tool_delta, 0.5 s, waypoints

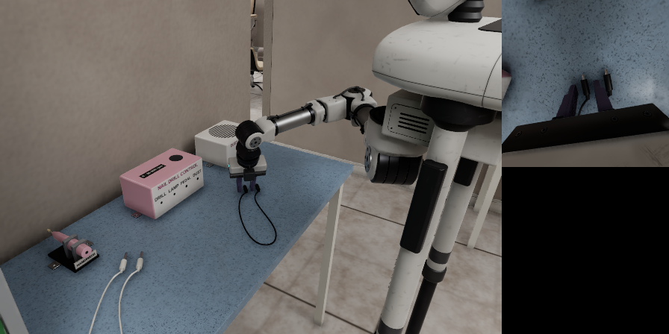R -14 633 1019, -6 96 29, 98 0 19, 30. Base. Camera 648, 0 48 88, 100 0 0

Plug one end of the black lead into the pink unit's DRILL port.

R500500501500500500470 B500500500
